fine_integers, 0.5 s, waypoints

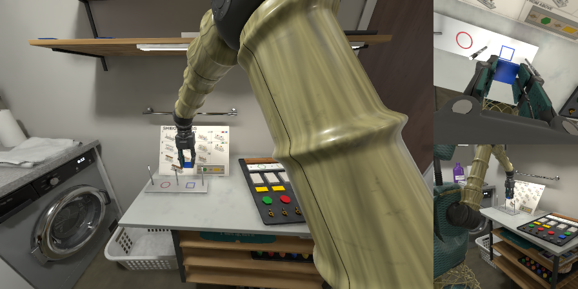R 760 14 160, -1 0 -100, -20 -98 0, 37. Base. Camera 141 -17 539, 89 -16 -43, -18 -98 0
76049,1416,15973,-31240,3149,133,3743,0,0,0

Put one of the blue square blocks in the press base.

76277,1260,8564,-31245,3151,1,3160,-4,0,-1
